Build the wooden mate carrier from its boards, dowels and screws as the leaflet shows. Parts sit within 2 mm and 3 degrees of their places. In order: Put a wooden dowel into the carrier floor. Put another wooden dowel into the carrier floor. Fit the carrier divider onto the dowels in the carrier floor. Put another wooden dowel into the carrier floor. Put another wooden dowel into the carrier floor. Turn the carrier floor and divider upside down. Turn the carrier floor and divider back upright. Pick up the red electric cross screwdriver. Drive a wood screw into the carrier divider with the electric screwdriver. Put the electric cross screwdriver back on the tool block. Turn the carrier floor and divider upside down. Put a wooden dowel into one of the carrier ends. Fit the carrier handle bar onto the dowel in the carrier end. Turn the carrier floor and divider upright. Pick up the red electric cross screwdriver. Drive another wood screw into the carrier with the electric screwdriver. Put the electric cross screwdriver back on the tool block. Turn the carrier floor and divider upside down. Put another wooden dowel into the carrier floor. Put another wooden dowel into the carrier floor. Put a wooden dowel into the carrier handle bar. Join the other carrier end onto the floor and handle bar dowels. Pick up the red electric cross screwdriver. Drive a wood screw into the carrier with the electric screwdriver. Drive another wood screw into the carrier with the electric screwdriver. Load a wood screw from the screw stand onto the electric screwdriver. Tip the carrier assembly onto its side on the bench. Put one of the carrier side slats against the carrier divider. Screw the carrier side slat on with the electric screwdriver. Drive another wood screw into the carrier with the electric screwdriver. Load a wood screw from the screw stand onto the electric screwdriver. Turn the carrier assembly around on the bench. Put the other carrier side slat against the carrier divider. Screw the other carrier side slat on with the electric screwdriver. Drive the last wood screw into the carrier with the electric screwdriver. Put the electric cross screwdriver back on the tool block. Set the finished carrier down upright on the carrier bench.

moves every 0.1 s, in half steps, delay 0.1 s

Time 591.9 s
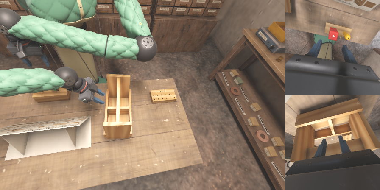C559 R469669339558581504494500600040e336570287 L392641368500600500401500483066e515602375

L500460502e509432482
L501478504e507468495
hold
hold
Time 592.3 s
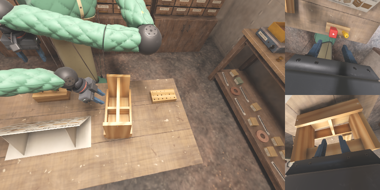C559 R469668339558581504494500600040e336570287 L392636368500600500401500483066e516592372

hold
hold
hold
hold
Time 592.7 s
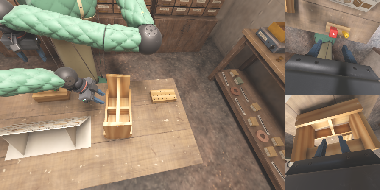C559 R469669339558581504494500600040e336570287 L392636368500600500401500483066e516592372

hold
hold
hold
hold
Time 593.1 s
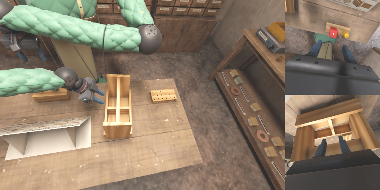C559 R469669339558581504494500600040e336570287 L392636368500600500401500483066e516592373

done
